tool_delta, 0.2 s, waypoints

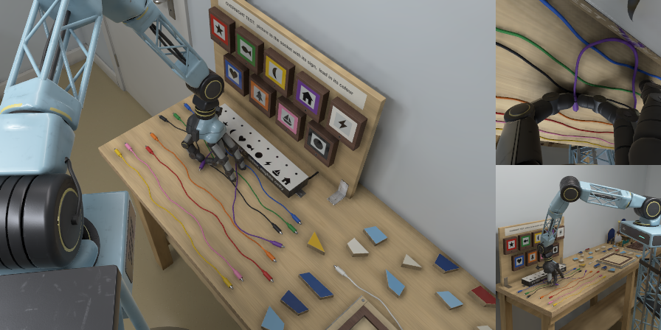R -129 1146 874, -4 97 -24, 90 -6 -42, 4, tips 0 -19 159, 30 111 167, 0 8 160, -30 107 170. Base. Camera 1156, 0 80 60, 100 0 0

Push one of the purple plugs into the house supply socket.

R495501481501500500497t500510495i500492505m500486491r500492505 B500500500
